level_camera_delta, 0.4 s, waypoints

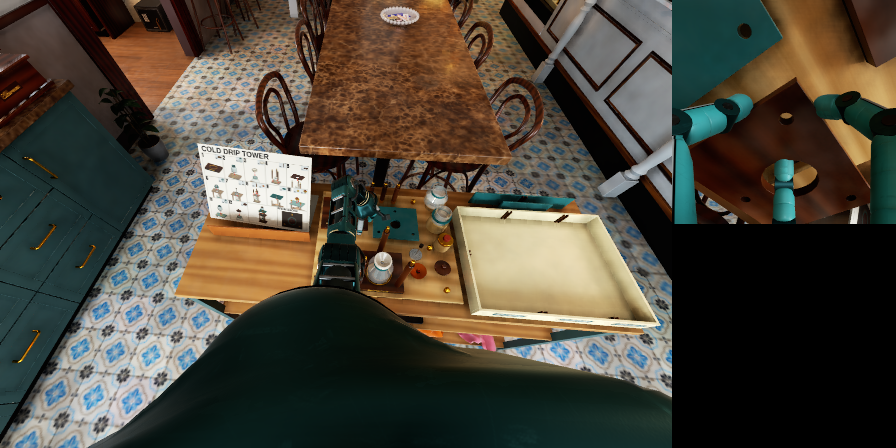R 91 790 489, 0 100 0, -93 0 -37, 61, tips 0 -38 152, 31 18 151, -36 21 152. Base. Head -11 59. Camera 869, 0 85 52, 100 0 0

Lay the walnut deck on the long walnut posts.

R518344465500486500485t500530488i467482483m539475479 B500500500
